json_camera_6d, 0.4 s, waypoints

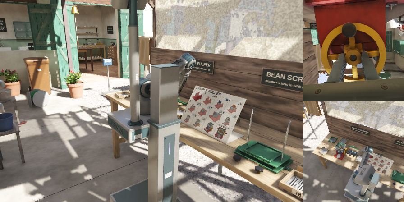R 58 -64 1931, -56 -6 82, -82 18 -55, 28. Base. Camera 652, 0 -95 -31
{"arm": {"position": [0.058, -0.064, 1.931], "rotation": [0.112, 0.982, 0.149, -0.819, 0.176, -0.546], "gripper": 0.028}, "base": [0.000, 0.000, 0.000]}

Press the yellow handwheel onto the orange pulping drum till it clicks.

{"arm": {"position": [0.045, -0.070, 1.945], "rotation": [0.109, 0.982, 0.153, -0.819, 0.176, -0.547], "gripper": 0.000}, "base": [-0.001, 0.000, -0.004]}
